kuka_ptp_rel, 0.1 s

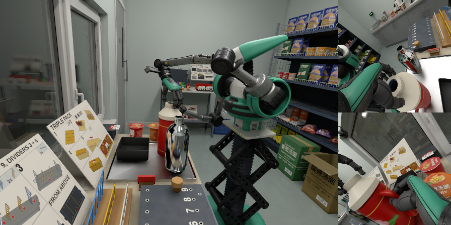R joints -2 17 -7 121 69 -40 38, 466 -46 159, 12 98 -13, 99 -12 0, 0, tips 15 39 125, 21 53 125, 4 54 126, -13 55 122, -27 60 109. L joints 131 -6 -131 58 134 -115 162, 483 46 284, -1 0 -100, 48 -88 0, 70, tips 15 -5 124, 21 -89 126, 5 -91 125, -13 -85 121, -28 -88 109. Torso joints 281. Base. Camera 702 979 519, -22 -93 -28, -98 21 6

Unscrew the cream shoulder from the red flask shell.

R: PTP_REL {A1 0.03, A2 -0.01, A3 0.03, A4 0.22, A5 -0.21, A6 -0.09, A7 0.26}
L: PTP_REL {A1 0.82, A2 1.95, A3 3.15, A4 4.38, A5 -5.24, A6 1.27, A7 -4.16}
L: GRIP(71.4)
L: SET_thumb({thumb_x -0.2, thumb_y 3.5, thumb_z 0.0})
L: SET_index({index_x 0.0, index_y -3.8, index_z 0.0})
L: SET_middle({middle_x 0.0, middle_y -4.6, middle_z 0.0})
L: SET_ring({ring_x 0.0, ring_y -5.1, ring_z 0.0})
L: SET_little({little_x 0.2, little_y -2.4, little_z -1.2})
SET_torso({t1 -0.9})
